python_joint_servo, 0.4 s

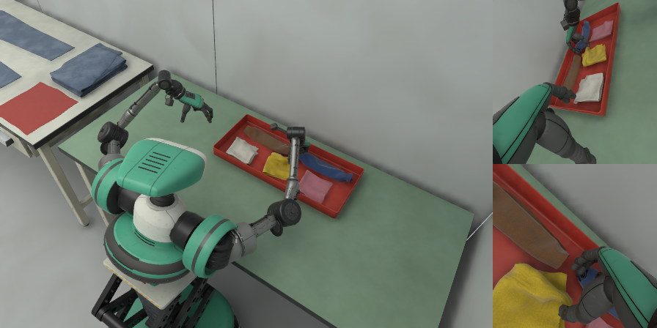R joints 90 22 -51 61 49 -84 23, 722 -158 53, -17 -1 -99, 98 8 -17, 62, tips 15 8 125, 24 85 125, 6 86 125, -10 40 66, -22 39 59. L joints 85 54 -31 105 91 -96 -6, 526 219 212, 0 0 -100, -64 77 0, 96, tips 15 11 123, 24 -104 125, 6 -104 126, -10 -40 66, -21 -39 60. Torso joints 126. Base. Camera -328 -590 1274, 55 36 -76, 57 -82 3
right.servo_j([1.577, 0.383, -0.884, 1.072, 0.852, -1.472, 0.396])
right.gripper.move(0.062)
right.move_thumb(0.015, 0.008, 0.125)
right.move_index(0.024, 0.085, 0.125)
right.move_middle(0.006, 0.086, 0.125)
right.move_ring(-0.010, 0.040, 0.066)
right.move_little(-0.022, 0.039, 0.059)
left.servo_j([1.492, 0.946, -0.538, 1.824, 1.593, -1.678, -0.104])
left.gripper.move(0.096)
left.move_thumb(0.015, 0.011, 0.123)
left.move_index(0.024, -0.104, 0.125)
left.move_middle(0.006, -0.104, 0.126)
left.move_ring(-0.010, -0.040, 0.066)
left.move_little(-0.021, -0.039, 0.060)
torso.move(0.126)
base.move(0.000, 0.000, 0.000)

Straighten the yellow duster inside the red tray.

right.servo_j([1.585, 0.392, -0.878, 1.099, 0.843, -1.475, 0.404])
right.move_index(0.023, 0.085, 0.125)
right.move_little(-0.021, 0.039, 0.059)
